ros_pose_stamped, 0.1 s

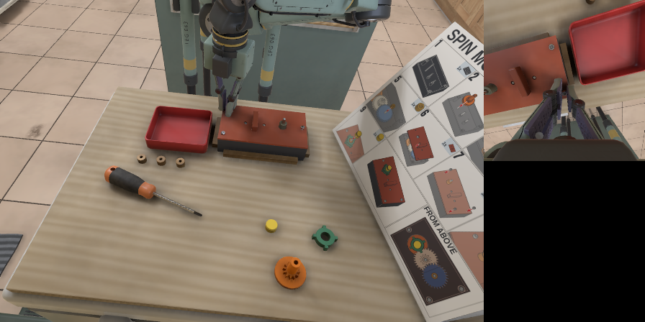R 523 61 80, 0 0 -100, -19 -98 1, 7. Base. Camera 1032 135 516, -63 -3 -78, -14 99 7
pose: {position: {x: 0.5229, y: 0.0612, z: 0.0801}, orientation: {x: 0.996, y: -0.094, z: -0.001, w: 0.003}}
gripper: {position: 0.0075}
base: {forward: 0.0000, left: 0.0000, turn_left: 0.000}

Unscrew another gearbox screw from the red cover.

pose: {position: {x: 0.5223, y: 0.0643, z: 0.0801}, orientation: {x: 0.986, y: 0.168, z: 0.000, w: 0.001}}
gripper: {position: 0.0000}
